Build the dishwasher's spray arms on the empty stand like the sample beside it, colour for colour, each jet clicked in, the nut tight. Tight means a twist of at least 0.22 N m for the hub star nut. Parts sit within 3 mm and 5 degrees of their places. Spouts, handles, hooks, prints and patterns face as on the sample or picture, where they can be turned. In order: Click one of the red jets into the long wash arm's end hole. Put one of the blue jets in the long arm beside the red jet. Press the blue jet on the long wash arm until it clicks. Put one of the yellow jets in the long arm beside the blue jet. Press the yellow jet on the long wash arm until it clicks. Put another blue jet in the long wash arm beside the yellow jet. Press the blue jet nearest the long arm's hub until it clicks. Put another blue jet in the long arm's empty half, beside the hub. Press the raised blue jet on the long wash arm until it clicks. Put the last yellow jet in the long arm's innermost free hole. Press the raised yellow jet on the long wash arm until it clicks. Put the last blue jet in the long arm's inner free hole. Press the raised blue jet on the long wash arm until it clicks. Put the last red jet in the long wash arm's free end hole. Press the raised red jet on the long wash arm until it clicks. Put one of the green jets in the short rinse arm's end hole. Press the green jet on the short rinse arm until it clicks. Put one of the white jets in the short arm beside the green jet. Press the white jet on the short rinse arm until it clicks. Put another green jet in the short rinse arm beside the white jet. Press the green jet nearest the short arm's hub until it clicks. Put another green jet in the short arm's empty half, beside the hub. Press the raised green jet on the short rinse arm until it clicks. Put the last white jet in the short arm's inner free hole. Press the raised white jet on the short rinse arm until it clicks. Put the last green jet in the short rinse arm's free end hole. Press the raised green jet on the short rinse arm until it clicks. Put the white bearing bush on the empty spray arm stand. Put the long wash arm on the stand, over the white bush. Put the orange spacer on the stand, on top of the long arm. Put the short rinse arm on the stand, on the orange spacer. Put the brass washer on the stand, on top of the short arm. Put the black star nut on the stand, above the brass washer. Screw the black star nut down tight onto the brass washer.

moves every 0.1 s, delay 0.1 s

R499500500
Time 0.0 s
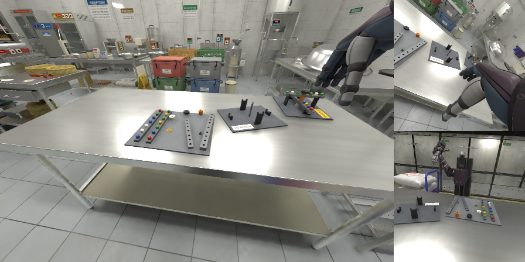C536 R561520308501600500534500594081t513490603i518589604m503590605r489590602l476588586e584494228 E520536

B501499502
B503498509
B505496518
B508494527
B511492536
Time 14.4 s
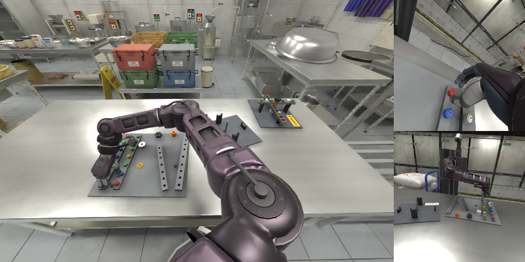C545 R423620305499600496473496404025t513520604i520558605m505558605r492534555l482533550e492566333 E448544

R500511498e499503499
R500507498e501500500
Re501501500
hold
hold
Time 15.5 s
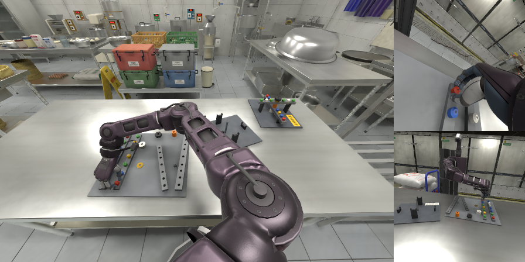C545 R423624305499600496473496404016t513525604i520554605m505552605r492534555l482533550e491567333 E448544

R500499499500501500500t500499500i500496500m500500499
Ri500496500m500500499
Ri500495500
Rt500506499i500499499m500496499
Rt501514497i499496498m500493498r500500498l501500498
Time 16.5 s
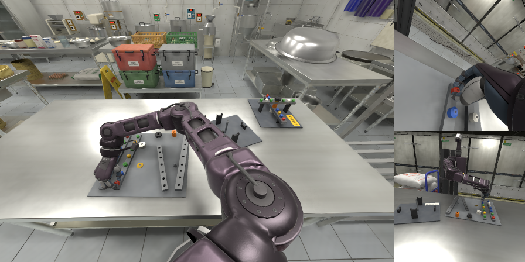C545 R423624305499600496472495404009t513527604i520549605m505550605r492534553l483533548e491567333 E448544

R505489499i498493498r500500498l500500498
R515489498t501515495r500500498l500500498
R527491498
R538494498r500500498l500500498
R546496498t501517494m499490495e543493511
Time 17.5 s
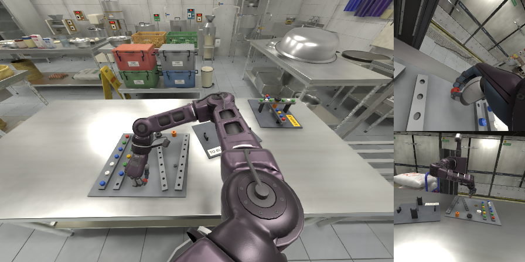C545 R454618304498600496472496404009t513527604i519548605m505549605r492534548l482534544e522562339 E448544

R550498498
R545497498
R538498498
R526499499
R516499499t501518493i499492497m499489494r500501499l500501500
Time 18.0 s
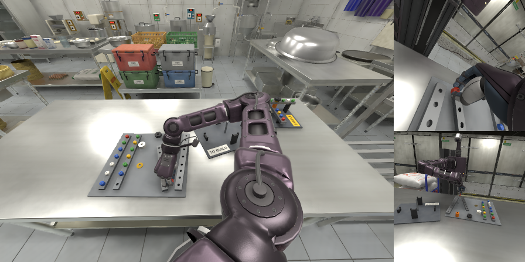C545 R478617304498600496472495404009t513527604i519548605m505549605r491535547l482535543e546560335 E448544

R507499499t500515495i499494498m499490495
hold
Rr500501500
hold
hold
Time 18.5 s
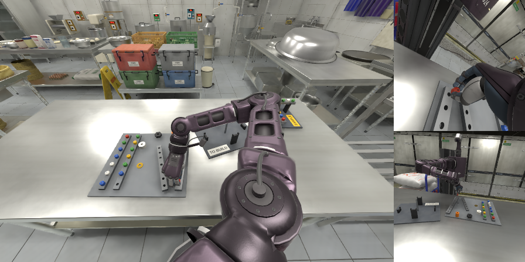C545 R483617304499600496472495404009t513527604i519548605m504549605r491536547l481535543e551559334 E448544

hold
R499500500
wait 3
R499506498502500500500
R499512497503500500500
R499513498
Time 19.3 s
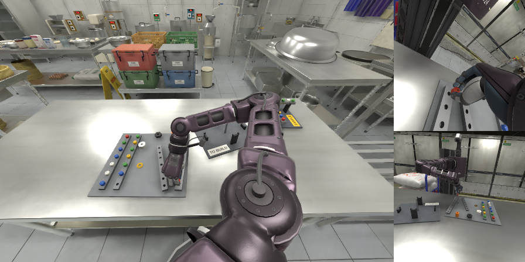C545 R483618304499600497472496404009t513527604i519548605m504549605r491536547l481536543e550559334 E448544

R500511499501500499500
R500507499
Rt499517494i499493497m500490495
Rt500520493i499492497m500489495
R499504500500500500500t500522491i499492497m500488494
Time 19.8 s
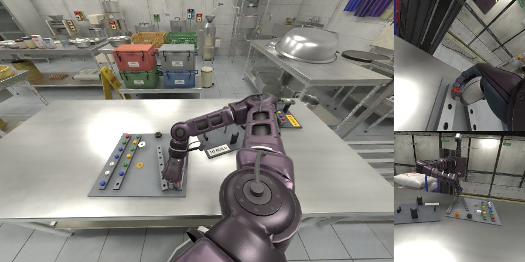C544 R483622304499600499473498404009t513527604i519548605m504549605r491536547l481536543e549560335 E448544

hold
R499506500
R499508500
R499509500
R500509500
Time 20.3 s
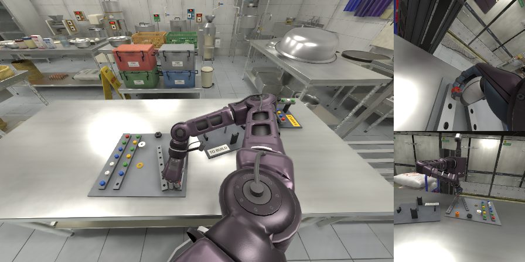C544 R482622304499600499473498404008t512528604i520547605m504549605r491536547l481536543e549560335 E448544

Rt503522491i498491496m500489495
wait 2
R499503500t501511497i499496499m500494498
R499501500t499500500i500500501m500499500
Rt500498500i500502500m500502500
R499500499t500496500i500504500m500504500
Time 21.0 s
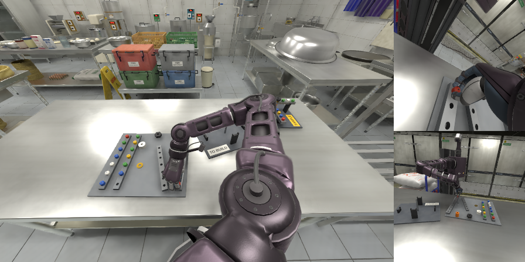C544 R482623304499600499473498404009t512527604i521548605m504550605r491536547l481536543e549561334 E448544

R496495499500501500500t500494500i500509500m500508500r500500501l500500501
R490488500500503500500t500493500i499510500m500508500r500497503l501498504
R477488500500507500500t500497500i499506500m501505500r500499504l500499503
R462491500500511500500m501501500r500498504l501498504e474499509
R452494500499514500500r500499505l500500503e465500510
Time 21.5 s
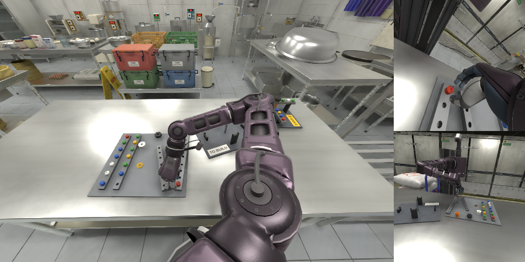C544 R478620304499600499468498405026t512520604i520558605m505558605r492534550l482534546e546560335 E448544

R447495501499515500500r500499504l500500501e462501509
R447497501500516501500r500500503l500500501e463501507
R447498500500517501500l500500501
R447498500500517501500
R446499500500517501500
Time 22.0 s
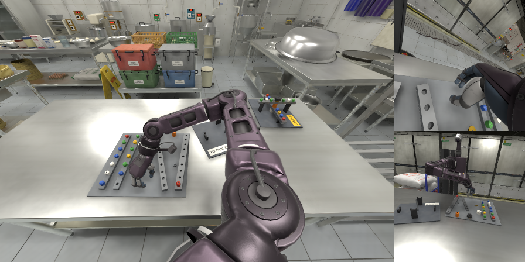C545 R451617304499600498443498418025t512520604i520558605m505558605r492534555l482534548e526560339 E448544

R447502500500517501500
R446503501500517501500
R447504501500516501500
R449505500500515501500e461499491
R458507500500514501500
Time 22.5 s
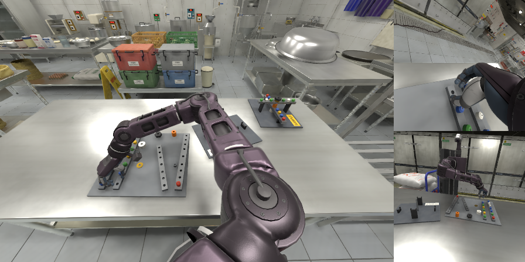C545 R423618304498600498421497438025t512520604i520558605m505558605r492534555l481534549e504562338 E448544

R468508500500511501500
R482511500500506501500
R493512500
R499508499
R500503499
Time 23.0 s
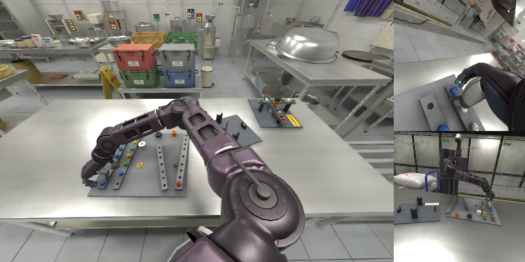C545 R409623305497600497413496451025t512520604i520558605m505558605r492534555l481534549e492564334 E448544

hold
hold
R501499499t500504500i500496500m500495500l501499501
R501499498
Ri500496500m500495500
R501499498t500503500i500496500m500495500
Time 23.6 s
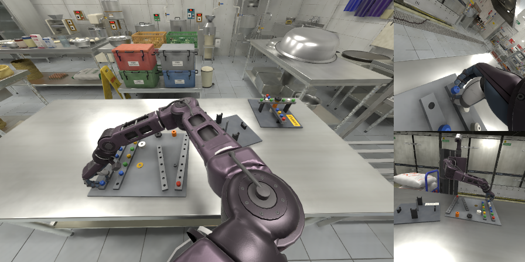C545 R409624305496600498413496451019t512523604i520555605m505554605r492534555l482533550e492564334 E448544

R502494499i500496500m500495500
R505489499t500503500i500496500m500495500
R516489500t500501501i500496500m500501500
R529492501t500498500i500496500
R541494503t500497500i500495500
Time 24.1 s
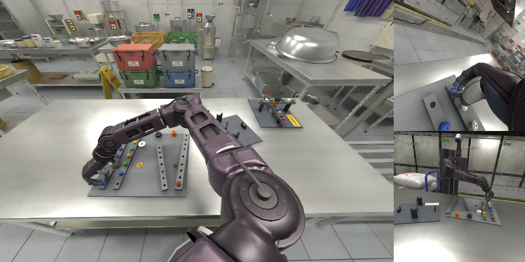C544 R412621305496600498413496451010t513526604i520550605m505549605r492534555l482533550e496562335 E448544

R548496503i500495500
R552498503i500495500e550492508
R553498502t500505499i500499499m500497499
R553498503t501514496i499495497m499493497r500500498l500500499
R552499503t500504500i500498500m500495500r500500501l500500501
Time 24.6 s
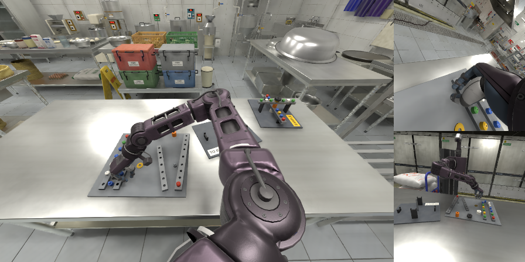C545 R436619307496600498413495451011t513524604i520543605m505551605r492534555l482533550e519559340 E448544

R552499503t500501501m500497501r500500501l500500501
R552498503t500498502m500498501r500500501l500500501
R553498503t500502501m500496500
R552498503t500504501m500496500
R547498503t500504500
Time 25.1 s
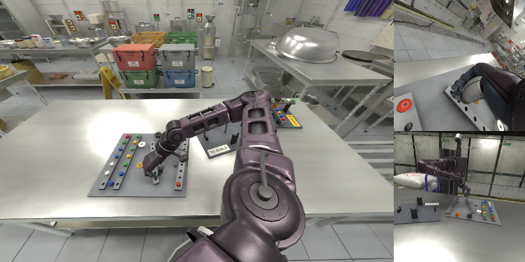C545 R464618309495600498413495451000t513530604i520541605m505545605r492534556l482533550e548558335 E448544

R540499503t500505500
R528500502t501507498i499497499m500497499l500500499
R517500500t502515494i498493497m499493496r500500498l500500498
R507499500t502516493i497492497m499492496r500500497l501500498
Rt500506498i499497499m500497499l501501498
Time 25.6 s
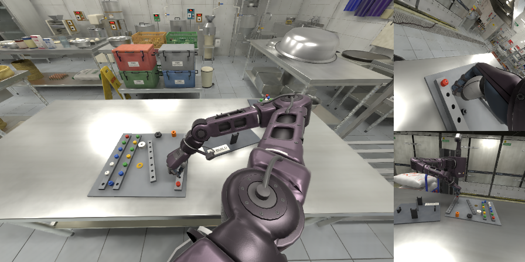C544 R482618311496600498413495451000t513535604i520541605m505541605r492534555l482533550e566556325 E448544

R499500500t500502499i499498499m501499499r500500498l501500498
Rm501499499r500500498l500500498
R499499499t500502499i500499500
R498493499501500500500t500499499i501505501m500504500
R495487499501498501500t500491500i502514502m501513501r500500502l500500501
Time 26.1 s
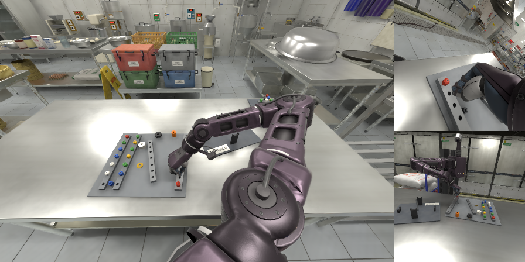C545 R483617311496600497413495451000t512534604i519540605m506541604r492533552l482533547e567556325 E448544

R484489498503493504500t500485500i501515500m500518501r500500502
R472494497505488507500i501517500m500515501
R464498496507486509500i500512498r500500502l500500501
R462498496507485510500i500507499m499503500l500500501
R463498496507485510500l500500501
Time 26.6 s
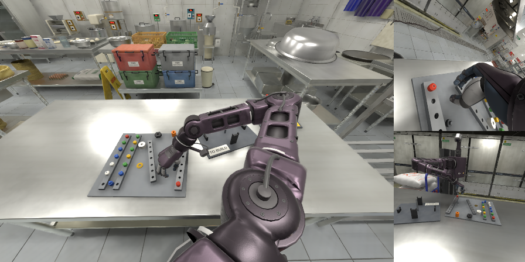C545 R473613310487599503422492438026t512520604i521557606m506559606r492533554l482533548e559556330 E448544

R463498496507485510500r500500501l500500501e467501515
R463498495507485510500l500500501e466500513
R463497496507485510500
R464498496507485510500l501500501
R464498496507484510500
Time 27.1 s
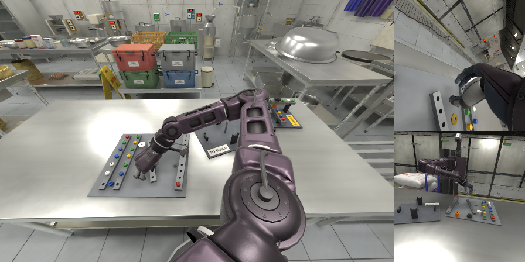C545 R453612309468594509444488418029t512519604i520560605m505560605r492533555l482533549e541558337 E448544

R464498496507485510500
R463498497507485510500
R463498497507485510500
R464498496507485510500
R464498496508485510500e467506499
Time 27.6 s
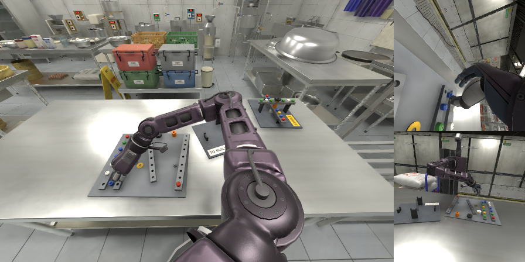C545 R433611307449586508471492405029t512519604i520560605m505560605r492533555l483533550e523562339 E448544

R466498497507486509500
R473498498506489507500
R482499498504492505500
R492499498502496503500
hold
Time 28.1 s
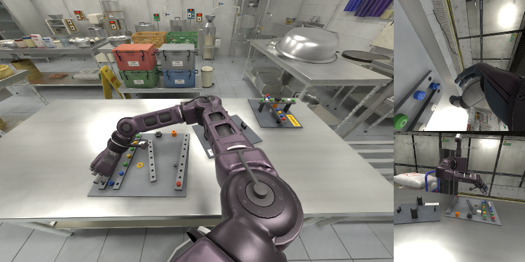C545 R417610306436577503494499400029t512519604i520560605m505560605r492533555l483533550e509565338 E448544

R500499499
hold
hold
Rt500497501i499505501m500497498
Rt500488502i497514502m499486489
Rt500478501i495523500m499480475
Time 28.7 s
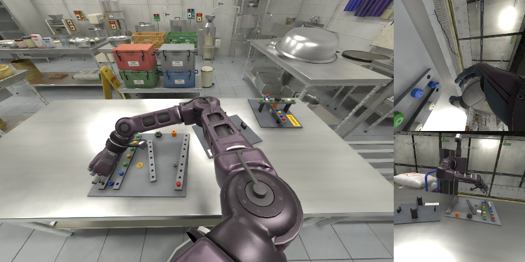C545 R416610306436576503495500400031t512517605i520563606m505558604r492533555l483533550e508565338 E448544

Rt500476498i494523497m500481463
Rt500482497i495515497m501490472
hold
Rm501499495
Rm500500496
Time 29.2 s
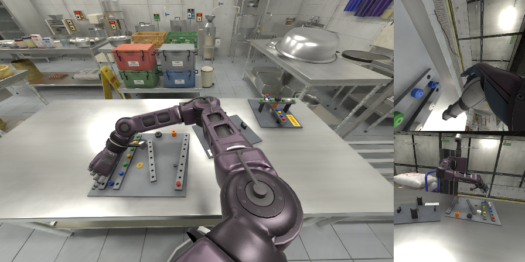C545 R416610306436576503495500400060t512490603i513589604m505536566r492533555l483533550e508565338 E448544

Rt501509501i500495501
Rt501516501i500489501
Rt500515501i499488501
Rt500512500i500487500
Rt500513500i500488500
Rt500513500i500488500
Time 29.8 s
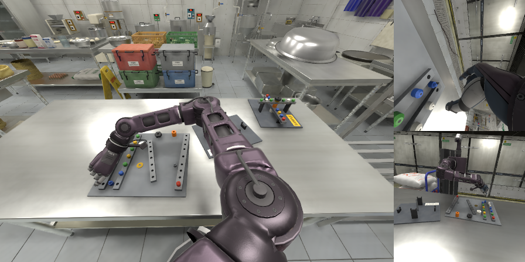C545 R416610306436576503495500400037t513506605i512575605m505536563r492533555l483533550e508565338 E448544

Rt500505500i500489500
Rt500501500i500495500
Rt500501500i500496500
Rt500503500
Rt500504499i500494499
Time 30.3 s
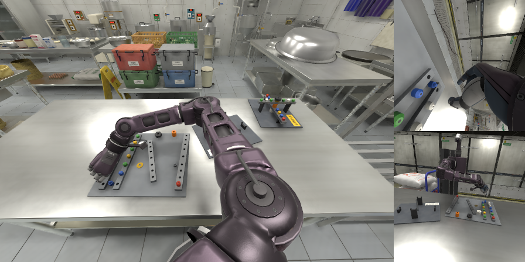C545 R416610306436576503495500400021t513515605i513562605m505536562r492533555l483533550e508565338 E448544

Rt500502500i500499500
hold
hold
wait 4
R501506498
R501514498
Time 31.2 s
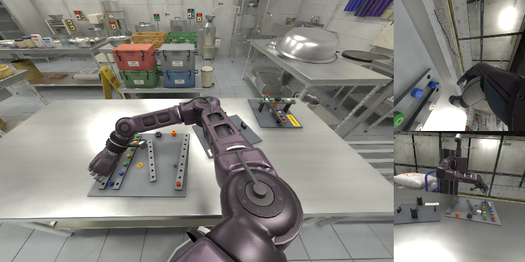C545 R416610306436576503495500400017t513518605i513560605m505536562r492533555l483533550e508565338 E448544

R500524499
R500530499
R500527499
R500521499e497509497
R500516499
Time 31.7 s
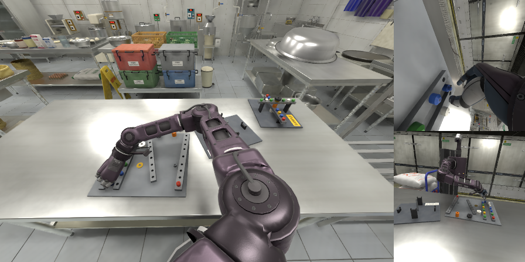C545 R417621305436576503495500400017t513518605i513560605m505536562r492533555l483533550e508572336 E448544

R500512499
R501507498
hold
R500500499
hold
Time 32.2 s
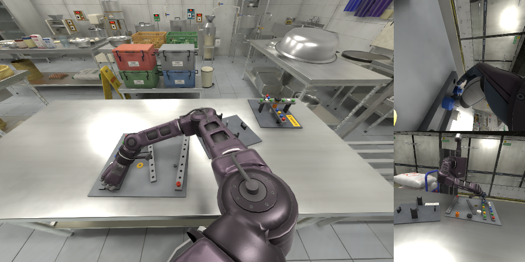C545 R417627305435576503495500400017t512519605i513560605m505536562r492533555l483533550e507575336 E448544

hold
hold
hold
hold
Rt501499500
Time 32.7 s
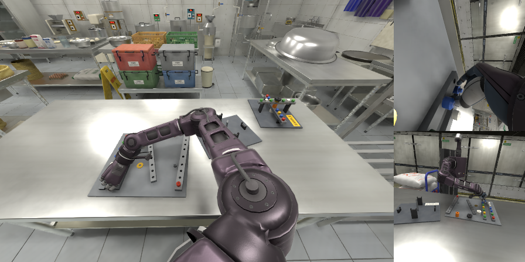C545 R417627305436576503495500400017t512519605i513560605m505536562r492533555l483533550e507575336 E448544

Rt501500500i500499500
Rt501505500i500495500
Rt500505500
Rt500505500i500495500
Rt500504500i500495500
Rt500504500i500495500
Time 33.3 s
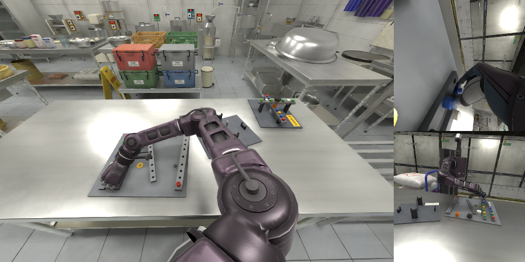C545 R417627305436576503495500400009t513524604i513555606m505536562r492533555l483533550e507575336 E448544

Rt500504500i500494500
Rt500501500i500498500
Rt500502499i500497499m500500499r500501499l500500499
Rm500500498
Rr500501498
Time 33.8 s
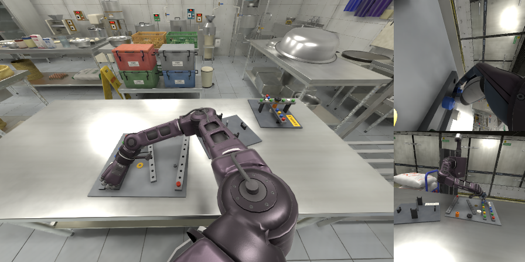C545 R417627305436576503495500400006t513525605i513552606m505536562r492534555l482533549e507575336 E448544

R500495499i500498499l500500499
R501488499
R501483500498502498500
R502482501495505496500
R504484503492508494500
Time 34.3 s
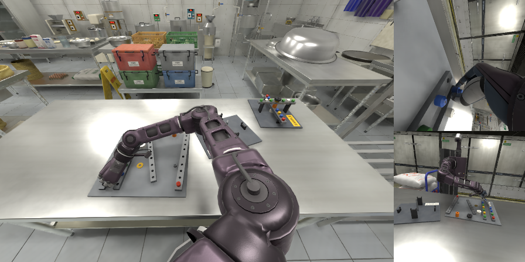C545 R417622306437578503493498400006t513525604i513552605m505536561r492534553l482533548e507573336 E448544

R506488504490510492500
R510491507488510491500
R514495510488511491500e513494503
R516497512488511491500
R515498511488511491500
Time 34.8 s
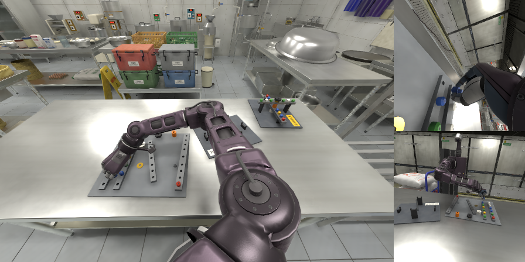C545 R422618310449586497473481406006t513525604i513552605m505536561r492534553l482533548e512569338 E448544

R515499511488511490500
R514500511489511490500
R514500511489511491500
R514500511488511491500
R515499512488511491500
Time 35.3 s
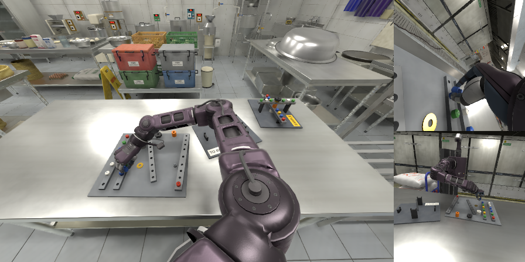C545 R431618316464592487451469419006t513525604i513552605m505536561r492534553l482533548e519568338 E448544

R515499511488511491500
R515500511489512491500
R515500511489512490500
R515500512488511491500e511495500
R514500512488511491500
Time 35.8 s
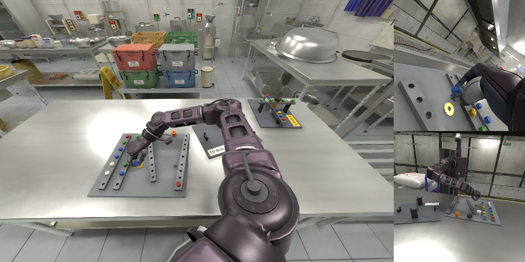C545 R439618322476593473429464439006t513525604i513552605m505536561r492534553l482533548e526568338 E448544

R514501512488511491500
R515502511489511491500
R515502511489511491500
R515502511488511490500
R515502511488511491500
